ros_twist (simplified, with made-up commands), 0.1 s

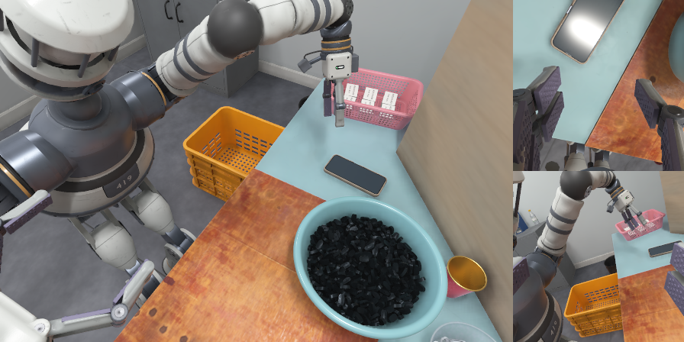R 366 -141 365, -18 98 -7, 92 14 -38, 120. L 397 422 176, 31 -20 -93, 55 -76 35, 70. Camera 599 -173 656, -39 52 -76, 80 60 0

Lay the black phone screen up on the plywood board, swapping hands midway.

right_twist: {linear: {x: 0.000, y: 0.000, z: 0.000}, angular: {x: 0.00, y: 0.00, z: 0.00}}
right_gripper: {position: 0.120}
left_twist: {linear: {x: 0.036, y: 0.049, z: -0.179}, angular: {x: -0.28, y: -0.23, z: 0.56}}
left_gripper: {position: 0.062}
